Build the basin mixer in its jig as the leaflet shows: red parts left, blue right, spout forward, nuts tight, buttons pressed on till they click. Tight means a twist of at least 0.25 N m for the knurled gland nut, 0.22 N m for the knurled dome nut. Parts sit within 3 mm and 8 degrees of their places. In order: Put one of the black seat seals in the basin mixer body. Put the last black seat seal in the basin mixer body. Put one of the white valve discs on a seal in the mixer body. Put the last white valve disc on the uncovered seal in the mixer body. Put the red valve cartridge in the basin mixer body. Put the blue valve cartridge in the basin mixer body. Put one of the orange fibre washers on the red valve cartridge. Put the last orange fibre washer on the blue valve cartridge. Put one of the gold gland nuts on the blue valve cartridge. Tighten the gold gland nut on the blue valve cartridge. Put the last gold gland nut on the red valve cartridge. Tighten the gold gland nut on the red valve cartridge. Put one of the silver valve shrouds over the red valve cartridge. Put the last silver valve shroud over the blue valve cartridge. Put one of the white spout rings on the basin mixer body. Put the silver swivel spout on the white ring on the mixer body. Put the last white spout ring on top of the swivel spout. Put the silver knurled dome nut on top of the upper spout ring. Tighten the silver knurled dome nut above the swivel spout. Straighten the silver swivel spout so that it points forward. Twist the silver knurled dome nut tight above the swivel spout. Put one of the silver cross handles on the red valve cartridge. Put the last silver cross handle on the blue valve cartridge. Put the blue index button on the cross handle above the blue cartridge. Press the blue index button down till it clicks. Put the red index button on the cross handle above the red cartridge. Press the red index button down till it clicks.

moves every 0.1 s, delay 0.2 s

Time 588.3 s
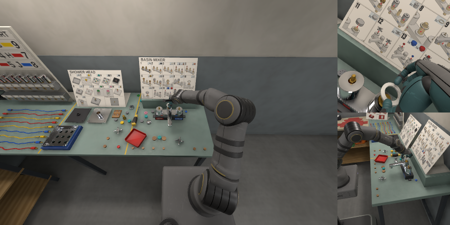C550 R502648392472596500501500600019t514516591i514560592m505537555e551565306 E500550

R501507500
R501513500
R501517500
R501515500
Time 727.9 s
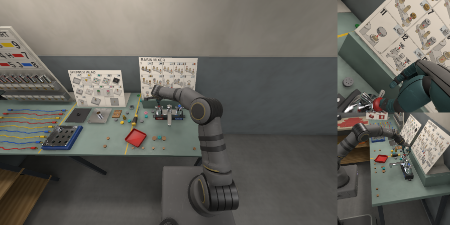C550 R484646397500600499501501600014t513521604i513559605m505536562e534573314 E500550

R501475500
R501471499e506493495
R501472500t501500500
R501481500
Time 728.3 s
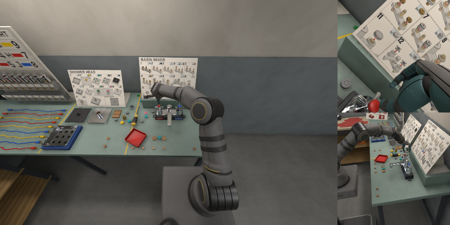C550 R484640396500600500501500600015t512520604i513559605m505536562e534571312 E500550

hold
hold
hold
hold
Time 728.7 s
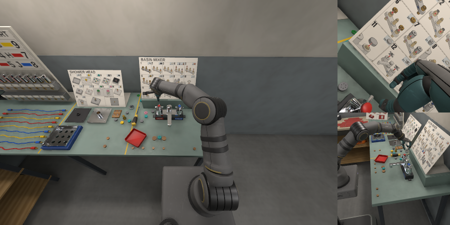C550 R484635396500600500501500600015t513520604i513559605m505536562e535570311 E500550

R501492495t500494500i500506500
R501485489t500489500i500512500
R501477476t500484500i500516500
R501475464
R500475454
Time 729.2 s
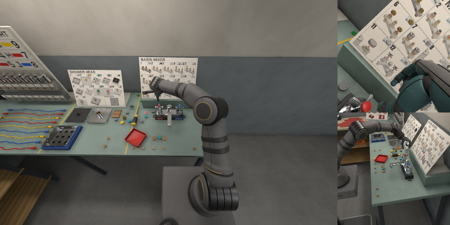C550 R484632393500600500501500600030t513510605i512570605m505536562e536567309 E500550

R500479450
R500486452
R500492458
R501500469
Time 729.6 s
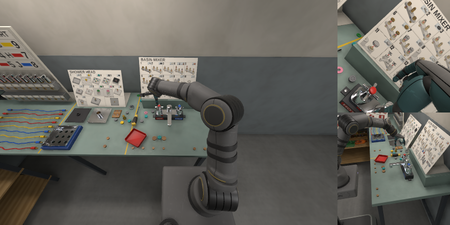C550 R484624378500600500500500600041t513503604i512575605m505536562e538556296 E500550

R501505479
R501506489
hold
hold
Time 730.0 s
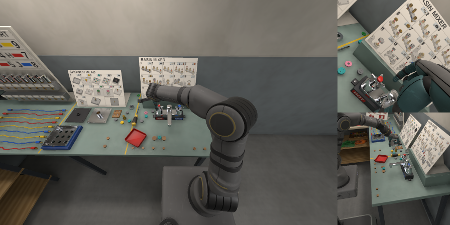C550 R484625369500600500501500600041t513503604i512576605m505536562e538553290 E500550

hold
hold
hold
hold
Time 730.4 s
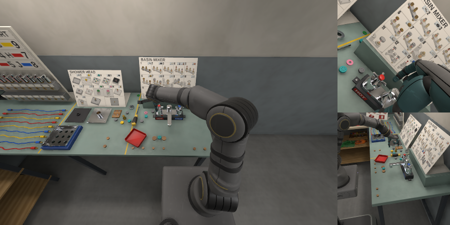C550 R484625369500600500501500600041t513503604i512576605m505536562e538553290 E500550

hold
hold
hold
hold
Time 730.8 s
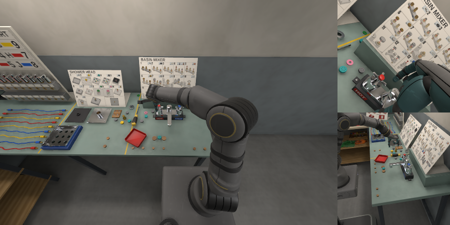C550 R484625369500600500501500600041t513503604i512576605m505536562e538553290 E500550

done
